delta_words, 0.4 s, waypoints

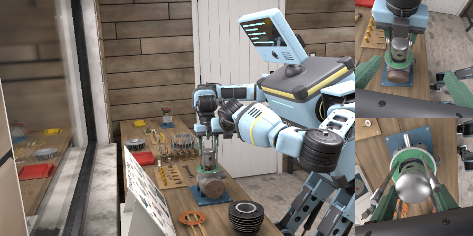R 109 463 1337, 0 100 -2, 98 0 19, 56. L 159 362 1215, -4 62 79, 100 1 4, 110. Base. Camera 672, -1 23 97, 100 6 0

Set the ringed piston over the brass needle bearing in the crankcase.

R left 2 down 10 tipaway 0 close 10 L right 0 tipaway 0 B500500500
